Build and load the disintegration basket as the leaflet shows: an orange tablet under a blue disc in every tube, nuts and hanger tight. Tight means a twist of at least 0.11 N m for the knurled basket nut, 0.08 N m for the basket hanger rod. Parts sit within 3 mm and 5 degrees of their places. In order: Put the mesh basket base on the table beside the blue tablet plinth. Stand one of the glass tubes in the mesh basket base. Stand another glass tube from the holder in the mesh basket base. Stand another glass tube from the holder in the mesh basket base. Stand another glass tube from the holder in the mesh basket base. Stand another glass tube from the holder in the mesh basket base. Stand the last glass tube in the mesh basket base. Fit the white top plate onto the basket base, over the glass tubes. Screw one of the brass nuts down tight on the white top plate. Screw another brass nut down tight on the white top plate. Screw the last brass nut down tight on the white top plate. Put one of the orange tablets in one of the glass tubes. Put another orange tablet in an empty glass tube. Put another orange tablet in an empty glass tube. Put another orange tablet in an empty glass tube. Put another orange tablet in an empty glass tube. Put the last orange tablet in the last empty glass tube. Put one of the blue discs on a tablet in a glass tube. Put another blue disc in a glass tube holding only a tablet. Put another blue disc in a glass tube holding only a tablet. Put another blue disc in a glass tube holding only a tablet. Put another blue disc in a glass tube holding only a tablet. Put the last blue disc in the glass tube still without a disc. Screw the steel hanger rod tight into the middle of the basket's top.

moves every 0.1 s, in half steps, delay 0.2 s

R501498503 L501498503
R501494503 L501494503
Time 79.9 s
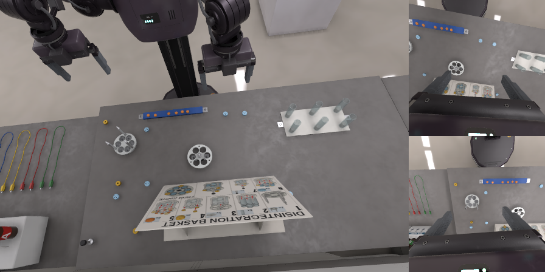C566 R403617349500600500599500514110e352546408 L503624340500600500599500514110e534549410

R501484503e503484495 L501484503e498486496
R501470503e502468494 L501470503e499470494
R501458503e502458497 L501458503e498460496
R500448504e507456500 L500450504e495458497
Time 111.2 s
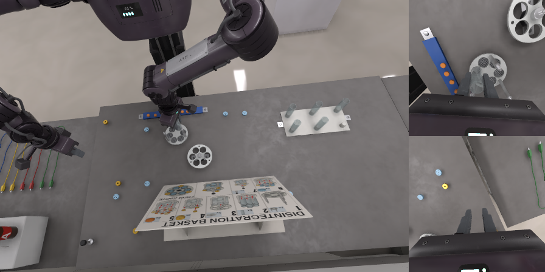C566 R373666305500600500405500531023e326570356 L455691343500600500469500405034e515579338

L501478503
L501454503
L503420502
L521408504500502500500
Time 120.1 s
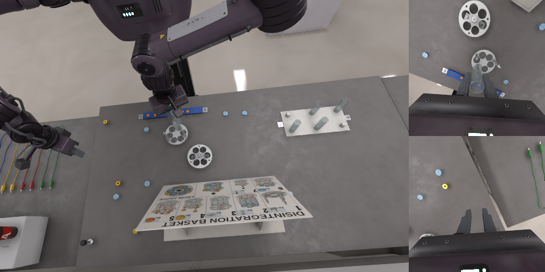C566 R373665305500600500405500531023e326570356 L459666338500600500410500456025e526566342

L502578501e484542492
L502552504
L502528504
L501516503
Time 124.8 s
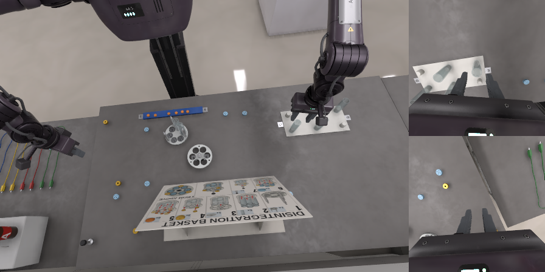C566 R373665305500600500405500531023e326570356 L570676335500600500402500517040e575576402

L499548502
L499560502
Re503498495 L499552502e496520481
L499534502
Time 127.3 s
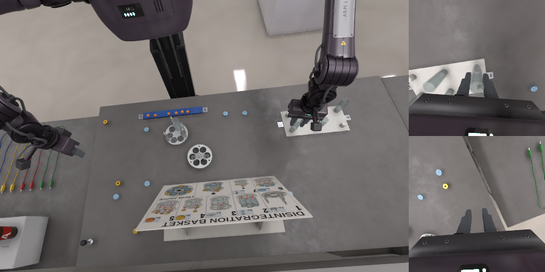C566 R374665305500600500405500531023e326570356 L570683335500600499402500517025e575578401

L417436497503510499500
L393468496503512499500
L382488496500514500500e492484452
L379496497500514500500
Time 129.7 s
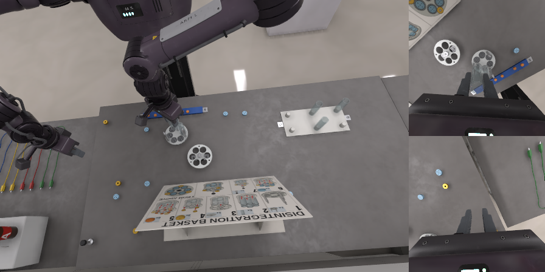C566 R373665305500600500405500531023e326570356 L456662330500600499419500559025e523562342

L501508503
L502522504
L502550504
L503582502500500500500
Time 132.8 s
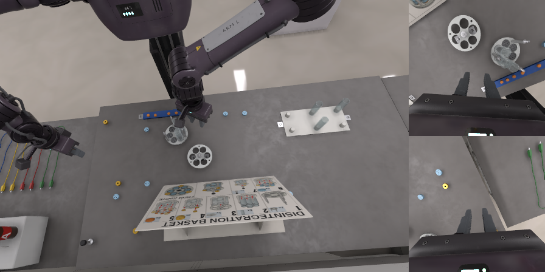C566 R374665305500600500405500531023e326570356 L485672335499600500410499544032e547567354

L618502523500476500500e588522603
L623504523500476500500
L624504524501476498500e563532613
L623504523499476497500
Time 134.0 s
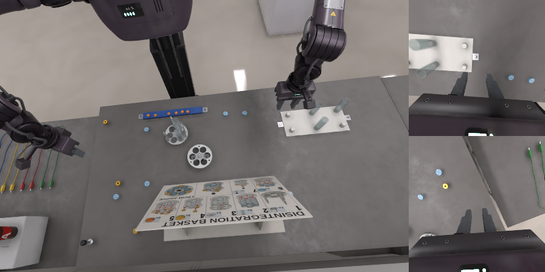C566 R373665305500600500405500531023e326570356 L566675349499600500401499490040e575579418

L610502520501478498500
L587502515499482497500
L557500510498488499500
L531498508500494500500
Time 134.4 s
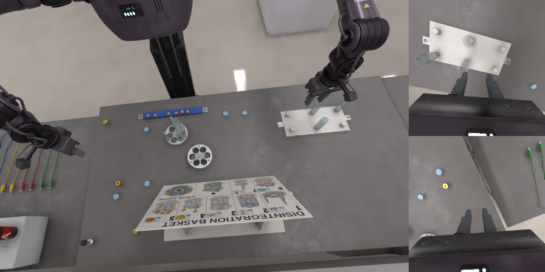C566 R374665305500600500405500531023e326570356 L590676354500600500403500474040e575580421

L510498504
hold
hold
hold
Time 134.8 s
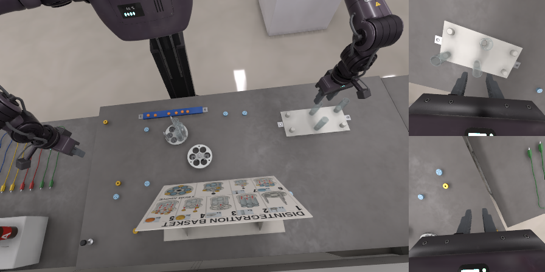C566 R374665305500600500405500531023e326570356 L594676354499600500404499471040e575580420

hold
hold
L497496501
hold
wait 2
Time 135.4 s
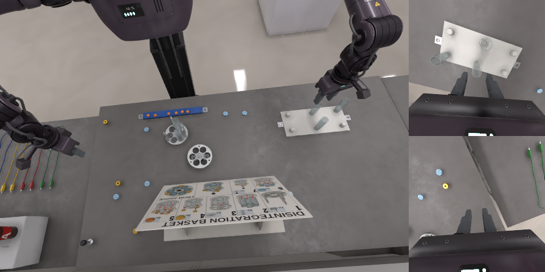C566 R374665305500600500405500531023e326570356 L594676354500600500404500471040e575580420

L498512503
L498528503
L500548504
L501560503
L497552501
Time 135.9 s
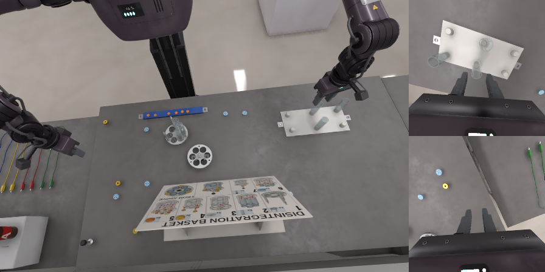C566 R373665305500600500405500531023e326570356 L594679354500600500404500471040e575580419

L497534501
L498514503
hold
hold
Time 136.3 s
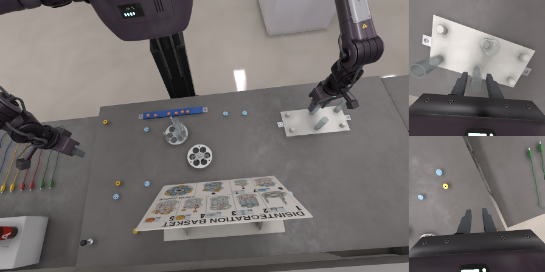C566 R374665305500600500405500531023e326570356 L594691354499600501404500471040e575580414

L499498502498500499482
hold
hold
hold
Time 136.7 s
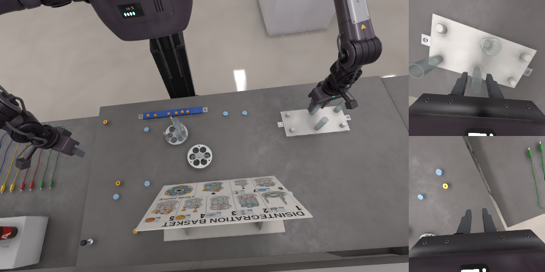C566 R373665305500600500405500531023e326570356 L594691355500600500404500471040e575580414

hold
hold
L497498501500500500495
hold
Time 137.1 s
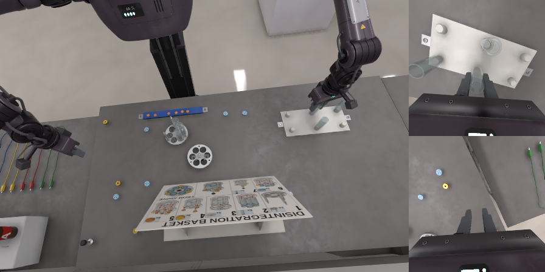C566 R374665305500600500405500531023e326570356 L594691355500600500404500471025e575580414

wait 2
L499482502
L499460502
L498430503
L492404502500498500500
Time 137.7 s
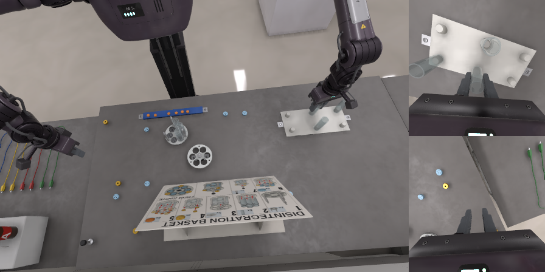C566 R374665305500600500405500531023e326570356 L594688354500600500404500471025e575580416

L466398497500492500500
L437408491503486499500
L410440485503480499500
L387472480502474501500
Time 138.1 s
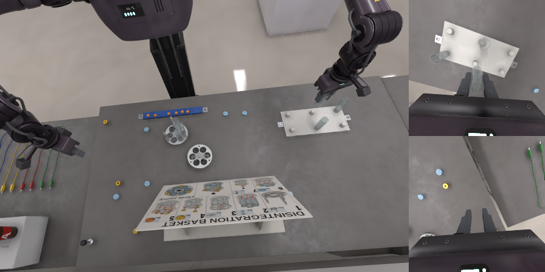C566 R374665306500600500405500531023e326570356 L591671354500600499405500469025e575580423

L378490479500472500500
L378498479499472502500
L377498481501474503500
L377498481501474503500e501486432
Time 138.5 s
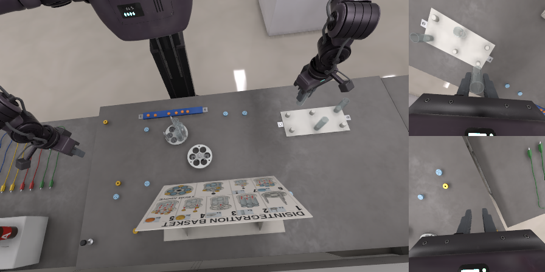C566 R373665305500600500405500531023e326570356 L565663349501600500414501449025e575579419

Re502494497 L377498481500472500500e498480418
L378498479500472500500e492480405
L380498481499472502500e483484399
L379498482499472502500e471480389
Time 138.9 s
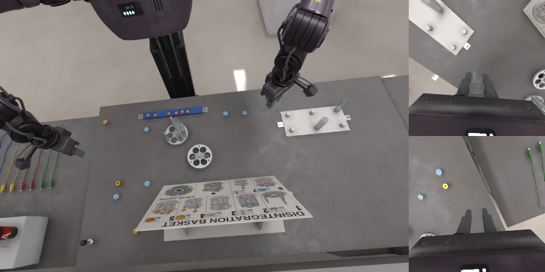C566 R373665305500600500405500531023e326570355 L538663344501600500426501433025e575575401

L380498481499472502500e456474380
L380498481501470503500e441468377
L380496481502470501500e428470381
L380496481500472500500e419484389
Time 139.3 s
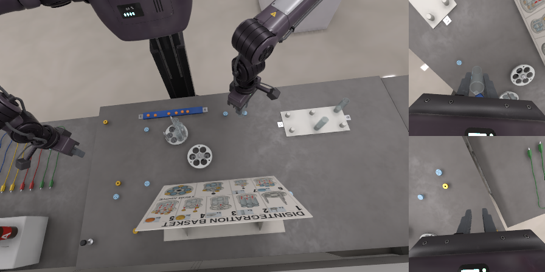C566 R373665305500600500405500531023e326570356 L511663340501600500442500418025e566569376

L379498482499472502500e411488401
L380498481499472502500e400480411
L381498482499472502500e393490423
L383496483499472502500e393494437
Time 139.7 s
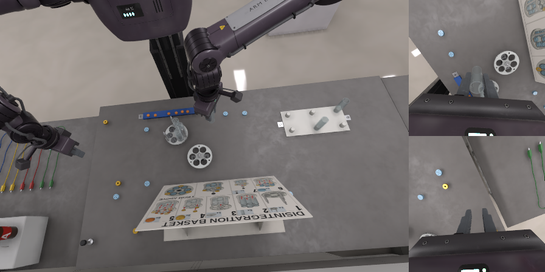C566 R373665305500600500405500531023e326570356 L484662335500600500462500408025e545565353

L388498483500474500500e388488448
L399498483500476500500e399494462
L427498489499482502500
L458498495499490502500
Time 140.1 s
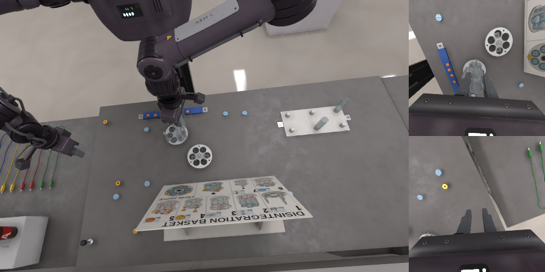C566 R373665305500600500405500531023e326570356 L458662330501600500481501402025e521563341

L484498499
hold
hold
hold
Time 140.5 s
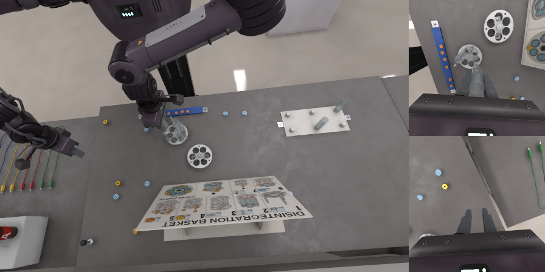C566 R373665305500600500405500531023e326570356 L449662329500600500488500401025e516564340

hold
hold
L505498503
hold
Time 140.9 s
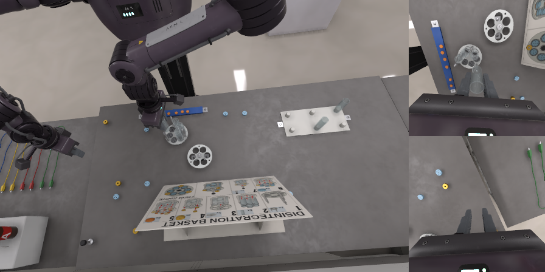C566 R373666305500600500405500531023e326570356 L449662329500600500488500401025e516564340

L505500503
L503500502
hold
hold
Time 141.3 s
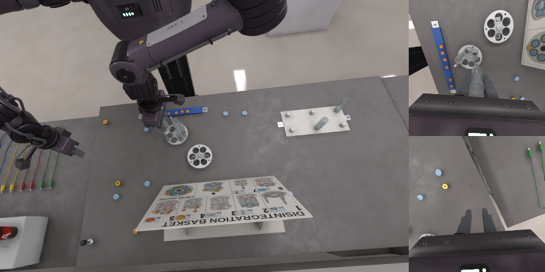C566 R373665305500600500405500531023e326570356 L449662329500600500488500401025e516564340

L502514504
L501536506500502500500
L502568504
L502592501
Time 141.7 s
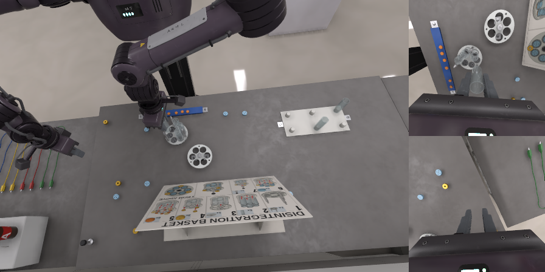C566 R373665305500600500405500531023e326570356 L449666329500600500487501401025e516566339

L502592501
L502578501e482546495
L502552504e485530498
L502528504e491514499
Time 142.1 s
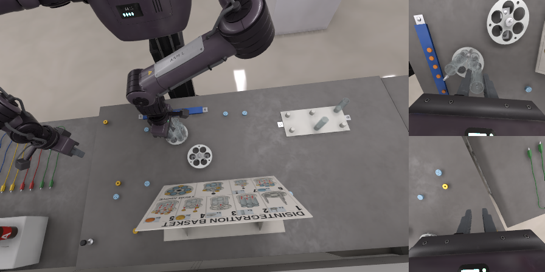C566 R373666305500600500405500531023e326570356 L449686329501600501487501401025e512578338

L501518503e497512501
L501514503e497514501
L502506501e496506500
Le500502500
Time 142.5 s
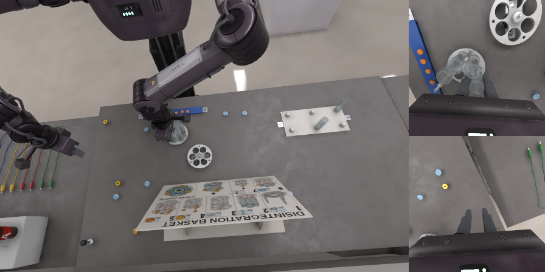C566 R373665305500600500405500531023e326569355 L449691329500600500487500401025e511581338

hold
hold
L502500504500500500510
L502500504500500500506
hold
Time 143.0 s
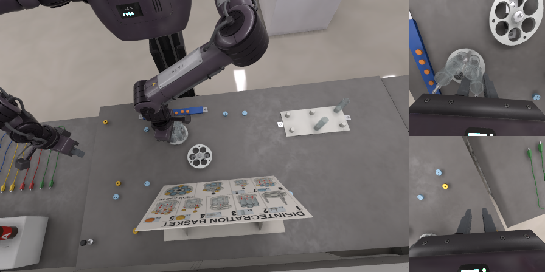C566 R373665305500600500405500531023e326570356 L449691329500600500487500401025e511582338

hold
L502496501
L502482501
L502464501
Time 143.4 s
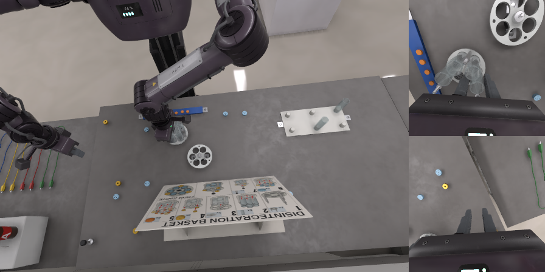C566 R373666305500600500405500531023e326570356 L449691329500600500487500401031e511582338

L501436503
L510414504e518444505
L544424505500504500500
L581450506500508500509
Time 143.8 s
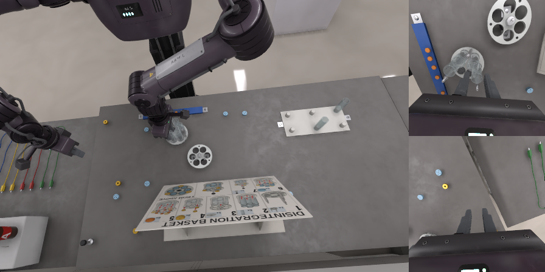C566 R373666305500600500405500531023e326570356 L450678329500600500487500401031e514573338

L606476508500508500500
L620496509500510500500e598482543
L622504509500510500500e591484551
L618504508500510500500e588488558
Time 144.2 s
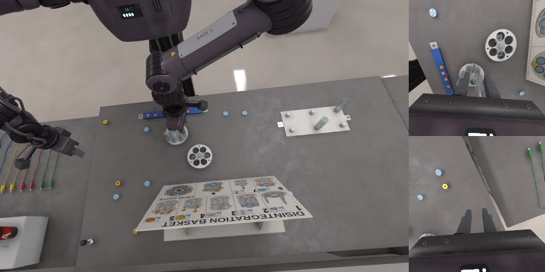C566 R373665305500600500405500531023e326570356 L472672330500600500481500402040e535566346

L617502510500510500500
L618502508500510500500e586512578
L620504509500512500500e580526584
L621504511501512498500e572528588
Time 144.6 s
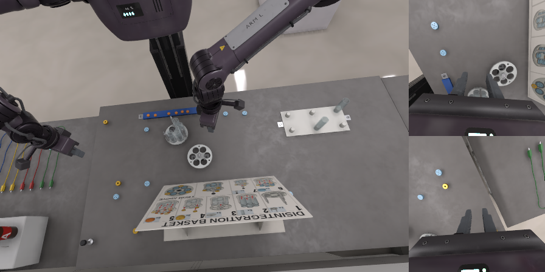C566 R373666305500600500405500531023e326570356 L498672332500600500473500404040e555566362

L622502509499510497500
L618504508500510500500e547520587
L618502508500510500500e537520583
L620502509499510497500
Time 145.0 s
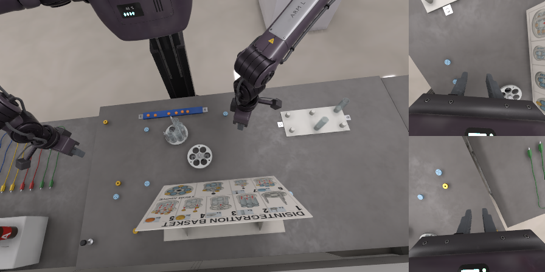C566 R373665305500600500405500531023e326570356 L525673333499600500465500406040e569571383

L618502508499510497500
L616504507500510500500
L619504507500512500500
L619502507498512499500
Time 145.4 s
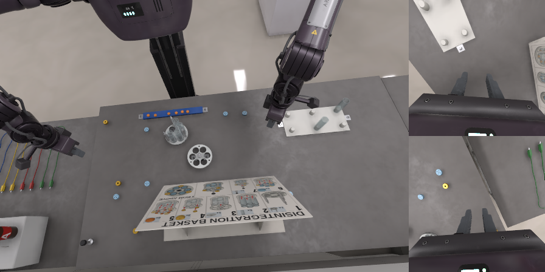C566 R373665305500600500405500531023e326570356 L551674335500600500458500409040e574574398

L616500507498510499500
L615502509501510498500
L611502509501510498500
L597502507498510499500
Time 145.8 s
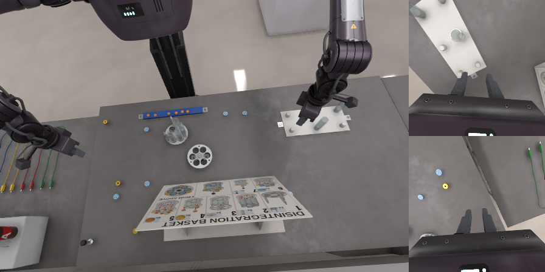C566 R373665305500600500405500531023e326570356 L578675336499600500450500413040e575576404

L569500506498506499500
L543498503499504497500
L519498503
hold
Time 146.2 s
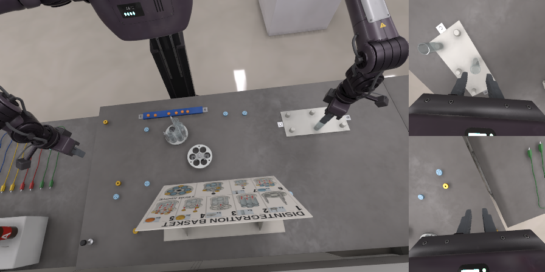C566 R374665305500600500405500531023e326570356 L595676337500600500446500416040e575576402

hold
hold
hold
hold
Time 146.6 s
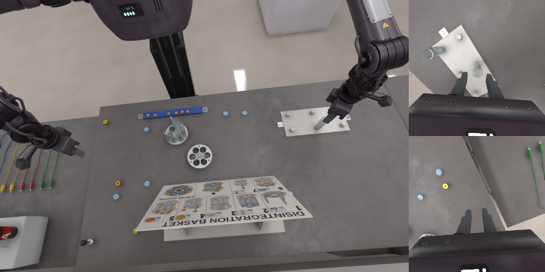C566 R374665305500600500405500531023e326570356 L596676337500600500445500416040e575576402

L497496501
L494496501
hold
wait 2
L499512502
